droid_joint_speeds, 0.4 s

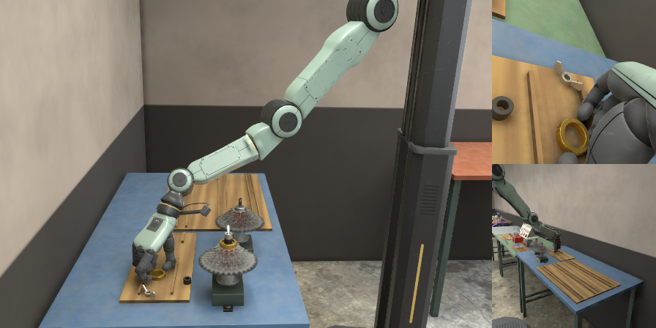R joints -26 36 31 37 -41 -60, 633 377 9, 1 3 -100, 44 90 4, 29, tips 22 23 128, 22 90 130, 8 52 89, -13 49 80. Torso joints 790. Base. Camera 298 1452 678, 9 -95 -30, -99 -10 2

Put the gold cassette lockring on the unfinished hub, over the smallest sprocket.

[0.00, 0.01, -0.02, 0.01, 0.01, -0.01, 0.77, 0.000, 0.007, 0.000, 0.001, -0.009, 0.000, 0.000, 0.000, 0.000, 0.000, 0.000, 0.000, 0.000, 0.000, 0.000, 0.000]
